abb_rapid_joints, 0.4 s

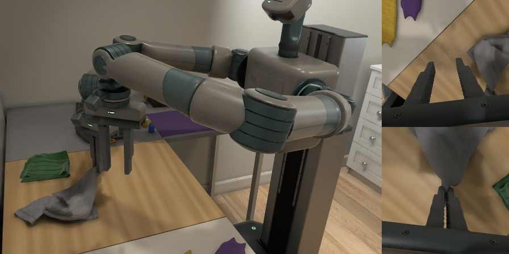R joints 97 19 -97 85 -84 85 -151, 656 -52 834, 1 0 -100, 60 -80 1, 5. L joints 106 31 -92 89 -76 96 -66, 645 166 961, 0 -1 -100, 83 -56 0, 42. Torso joints 555. Base. Camera 804 915 1423, -38 -82 -42, -92 40 6
T_ROB_R: MoveAbsJ [97.1,18.6,-97.3,85.5,-83.5,85.4,-151.0], vmax, fine, tool0;
T_ROB_R: g_MoveTo 5.0;
T_ROB_L: MoveAbsJ [106.1,31.3,-91.8,89.1,-76.2,96.5,-65.9], vmax, fine, tool0;
T_ROB_L: g_MoveTo 42.1;
Set_torso [555.0];
Set_base [0.0,0.0,0.0];

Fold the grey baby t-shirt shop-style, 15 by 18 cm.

T_ROB_R: MoveAbsJ [99.0,27.8,-96.8,101.6,-82.8,85.9,-140.9], vmax, fine, tool0;
T_ROB_R: g_MoveTo 0.0;
